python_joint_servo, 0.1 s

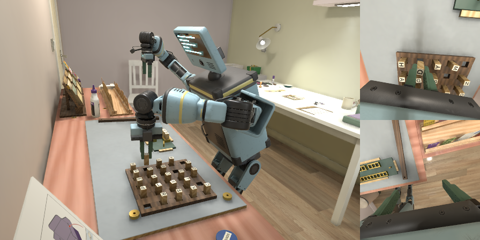R joints 168 62 -105 105 -55 116 -132, 365 -350 1257, 0 0 -100, 0 -100 0, 110. L joints 136 46 -106 86 -74 91 -61, 549 306 1067, 0 0 -100, -99 16 0, 16. Torso joints 436. Base. Camera 761 1087 1509, -38 -86 -35, -92 39 4
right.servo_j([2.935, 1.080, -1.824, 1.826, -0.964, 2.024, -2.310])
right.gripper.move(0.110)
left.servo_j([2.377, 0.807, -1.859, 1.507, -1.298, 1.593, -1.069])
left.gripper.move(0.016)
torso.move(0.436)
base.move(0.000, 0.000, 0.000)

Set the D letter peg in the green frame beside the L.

right.servo_j([2.931, 1.082, -1.827, 1.829, -0.965, 2.021, -2.311])
left.servo_j([2.438, 0.774, -1.835, 1.498, -1.253, 1.666, -1.028])
left.gripper.move(0.000)
torso.move(0.437)
